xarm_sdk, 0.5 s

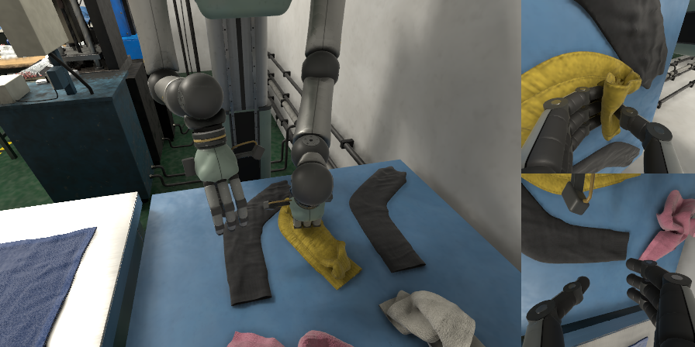R 525 -127 982, 37 6 -93, 92 14 37, 50, tips 0 -35 145, 23 32 146, 0 33 147, -23 33 146. L 443 72 870, -51 19 -84, -84 12 53, 11, tips 0 14 145, 23 -14 146, 0 -15 147, -23 -14 147. Base. Camera 898 -130 1378, -77 15 -62, 21 98 -2
right.set_servo_cartesian([524.9, -126.9, 981.6, 158.2, -0.3, 99.0])
right.set_gripper_position(335)
right.move_thumb(0.0, -34.5, 145.3)
right.move_index(23.0, 32.3, 146.3)
right.move_middle(0.0, 32.8, 146.6)
right.move_ring(-23.0, 33.3, 146.4)
left.set_servo_cartesian([443.2, 72.3, 870.2, 147.7, 5.5, -101.8])
left.set_gripper_position(77)
left.move_thumb(0.0, 14.2, 145.1)
left.move_index(23.0, -14.0, 146.3)
left.move_middle(0.0, -14.9, 146.7)
left.move_ring(-23.0, -13.7, 146.6)
base.move(0.0, 0.0, 0.0)

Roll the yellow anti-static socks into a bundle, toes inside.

right.set_servo_cartesian([525.0, -126.8, 981.4, 158.2, -0.2, 99.0])
right.set_gripper_position(337)
right.move_thumb(0.0, -35.0, 145.0)
right.move_index(23.0, 33.0, 146.2)
right.move_middle(0.0, 33.0, 146.4)
right.move_ring(-23.0, 33.4, 146.3)
left.set_servo_cartesian([447.0, 71.0, 871.3, 161.5, 3.2, -100.8])
left.set_gripper_position(274)
left.move_thumb(0.0, 30.2, 145.1)
left.move_index(23.0, -31.8, 146.1)
left.move_middle(0.0, -27.2, 146.6)
left.move_ring(-23.0, -28.0, 146.8)
base.move(0.1, 0.0, 0.0)
